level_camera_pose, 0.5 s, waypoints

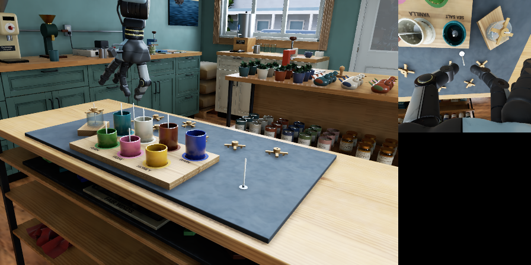R -221 210 1021, -9 100 5, -80 -10 59, 25, tips 0 -25 176, 30 124 157, 0 23 178, -30 124 157. Camera 365, 1 32 95, 100 -3 0
R445553505491600505420490559025t500500500i500500500m500500500r500500500

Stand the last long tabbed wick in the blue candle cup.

R445554506492600506420490559025i500500499
